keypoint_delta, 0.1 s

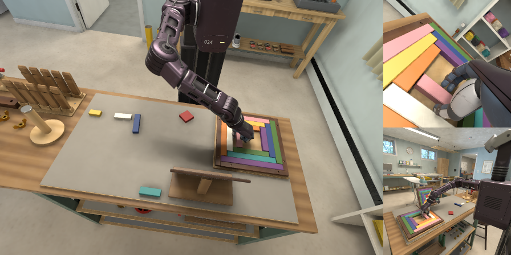R 255 624 416, 0 100 1, 99 0 -13, 31, tips 13 18 105, 20 62 106, 5 62 105, -8 34 53, -18 33 46. Base. Camera 665, 7 81 59, 100 -9 0

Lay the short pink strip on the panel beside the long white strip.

R512499499471492502479503502t500499500i500500500m500500500r500500501l500500500
